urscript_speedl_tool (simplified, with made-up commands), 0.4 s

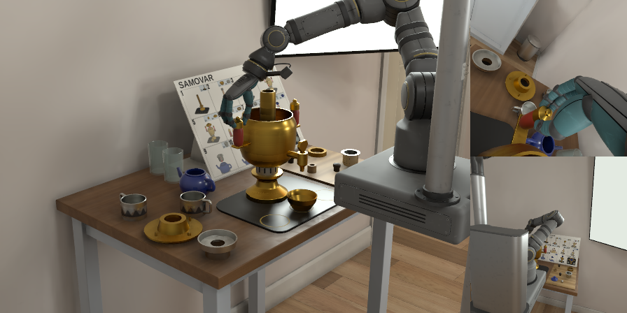R 4 496 1581, 1 100 0, -90 1 -44, 17, tips 12 24 104, 20 54 105, 5 54 105. Base. Camera 730, 0 35 94, 100 1 0

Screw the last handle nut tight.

speedl(in_tool([0.003, -0.002, 0.002, 0.00, -0.02, 1.30]), a=5)
rq_move(249)
set_thumb([0.000, 0.000, 0.000])
set_index([0.000, 0.000, 0.000])
set_middle([0.000, 0.000, 0.000])
set_base([0.000, 0.000, 0.000])
